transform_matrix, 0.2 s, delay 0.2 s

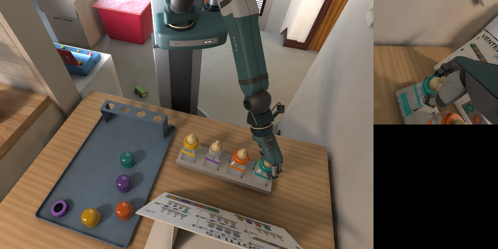R 696 212 127, -1 13 -99, 99 12 1, 47, tips 16 16 124, 22 77 126, 4 78 125. Base. Camera 1001 -118 812, -59 10 -80, 14 99 2
matrix: -0.119 0.993 -0.011 0.696 0.984 0.120 0.129 0.212 0.130 0.005 -0.992 0.127; gripper: 0.047; thumb: 0.016 0.016 0.124; index: 0.022 0.077 0.126; middle: 0.004 0.078 0.125
base: 0.000 0.000 0.000

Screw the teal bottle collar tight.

matrix: -0.012 1.000 -0.004 0.696 0.978 0.012 0.208 0.210 0.208 -0.002 -0.978 0.126; gripper: 0.032; thumb: 0.020 0.034 0.121; index: 0.020 0.066 0.124; middle: 0.004 0.071 0.124
